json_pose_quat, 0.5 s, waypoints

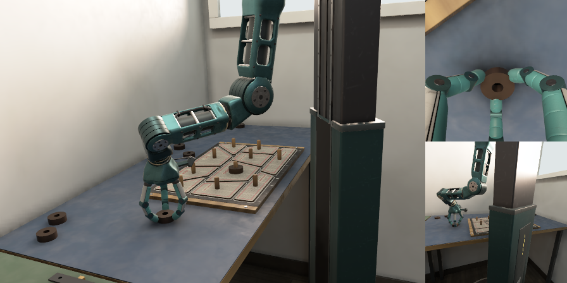R 368 45 839, 0 0 -100, -3 100 0, 39, tips 0 -26 152, 24 14 152, -26 15 152. Base. Camera 287 990 1287, -6 -96 -27, -100 8 -6
{"arm": {"position": [0.368, 0.045, 0.839], "rotation": [0.001, 0.015, -1.000, -0.001], "gripper": 0.039, "thumb": [0.000, -0.026, 0.152], "index": [0.024, 0.014, 0.152], "middle": [-0.026, 0.015, 0.152]}, "base": [0.000, 0.000, 0.000]}

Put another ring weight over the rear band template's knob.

{"arm": {"position": [0.351, 0.007, 0.903], "gripper": 0.024, "thumb": [0.000, 0.000, 0.138], "index": [-0.009, -0.004, 0.131], "middle": [0.009, -0.005, 0.130]}}
